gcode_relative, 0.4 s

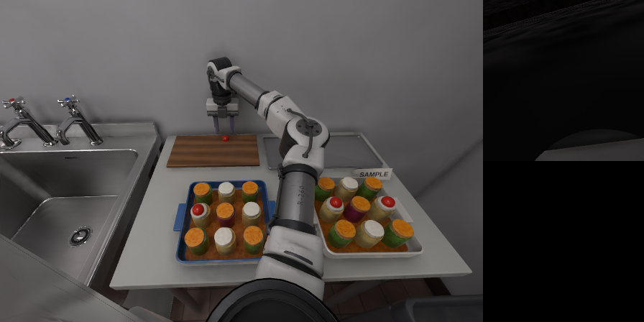R 794 324 66, -1 0 -100, 40 -92 0, 46. Base. Head 22 45. Camera 246 30 509, 66 26 -71, 37 -93 0

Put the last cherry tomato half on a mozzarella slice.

G91 G1 X0.7 Y0.3 Z-2.2
